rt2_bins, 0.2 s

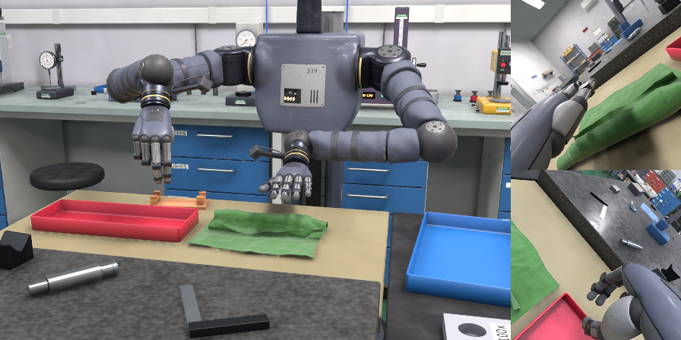R 654 -163 931, 0 0 -100, 93 36 0, 23, tips 15 28 124, 24 65 125, 6 66 125, -10 41 66, -21 39 59. L 535 55 822, 50 7 -86, -85 -12 -51, 29, tips 55 -104 74, 27 -143 97, 5 -153 102, -18 -144 98, -40 -122 85. Base. Camera 1682 349 1238, -92 -29 -26, -29 96 -1

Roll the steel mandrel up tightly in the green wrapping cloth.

0 128 128 128 128 128 128 194 128 128 128 128 128 128 128 128 128 128 128 128 128 128 128 127 128 103 128 128 127 177 128 128 128 128 128 128 128 128 128 128 128 128 128 128 128 128 128 128
